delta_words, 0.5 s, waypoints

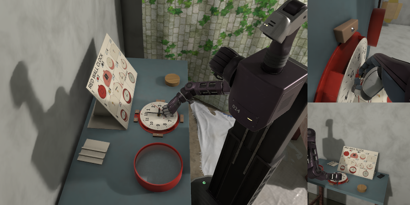R 58 1065 964, -79 59 18, -22 0 -98, 1, tips 14 29 90, 15 49 92, 5 36 62, -9 34 56, -18 33 50. Base. Camera 1092, 1 72 70, 100 -1 0

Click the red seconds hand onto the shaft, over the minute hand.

R down 1 away 1 tipaway 0 close 1t501504498i501495497m500500494r500500496l501500497
